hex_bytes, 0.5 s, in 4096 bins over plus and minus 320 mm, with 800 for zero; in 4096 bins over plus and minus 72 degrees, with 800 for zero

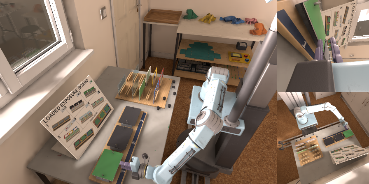R -86 864 444, -94 13 30, -12 -99 5, 18. Base. Camera 1665, -1 65 76, 100 1 0

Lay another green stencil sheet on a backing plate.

5F4A957FF806604A41BFF800800800
